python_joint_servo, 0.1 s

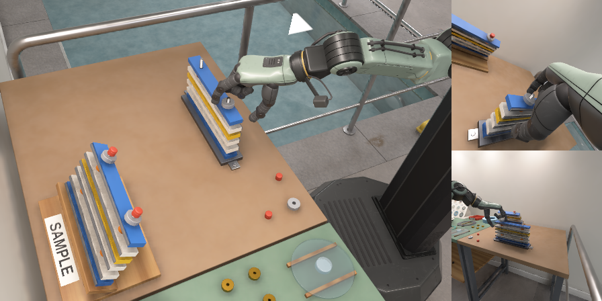R joints -10 -2 108 -30 -57 35, 624 9 145, 32 -12 -94, 88 -34 34, 50, tips 19 9 149, 20 104 150, 8 52 89, -14 49 79. Torso joints 772. Base. Camera 852 691 812, -20 -63 -75, -97 20 9
arm.servo_j([-0.166, -0.034, 1.891, -0.528, -1.002, 0.616])
arm.gripper.move(0.050)
arm.move_thumb(0.019, 0.009, 0.149)
arm.move_index(0.020, 0.104, 0.150)
arm.move_middle(0.008, 0.052, 0.089)
arm.move_ring(-0.014, 0.049, 0.079)
torso.move(0.772)
base.move(0.000, 0.000, 0.000)

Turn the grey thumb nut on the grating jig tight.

arm.servo_j([-0.165, -0.032, 1.889, -0.531, -1.000, 0.618])
arm.gripper.move(0.051)
arm.move_thumb(0.020, 0.008, 0.148)
arm.move_index(0.020, 0.103, 0.150)
